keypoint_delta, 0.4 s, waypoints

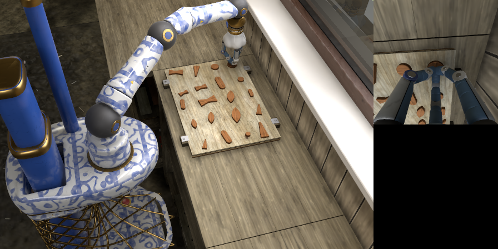R 182 1103 1325, 0 100 1, 94 0 -33, 0, tips 0 -6 146, 5 3 146, -6 4 146. Base. Camera 1943, 0 75 66, 100 0 0

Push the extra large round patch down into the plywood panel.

R500467499463499510530500487t500473501i526515501m475515501 B500500500
